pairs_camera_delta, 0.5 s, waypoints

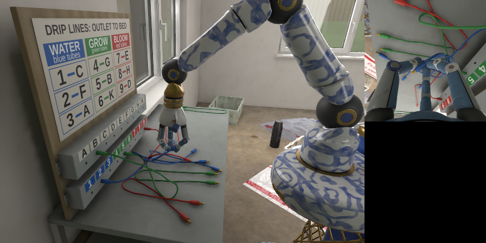R -36 86 779, -6 91 41, -92 -21 34, 7, tips 0 -16 146, 7 7 144, -5 6 142. Base. Camera 529, 0 -92 -40

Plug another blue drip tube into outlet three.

position x=-35 y=-11 z=-24 rotation rx=+2.7 ry=-29.8 rz=-10.8 grip=-3 thumb thumb_x=+0 thumb_y=+19 thumb_z=-10 index index_x=-19 index_y=-14 index_z=-14 middle middle_x=+15 middle_y=-12 middle_z=-12 | base forward=+0 left=+0 turn_left=+0.0
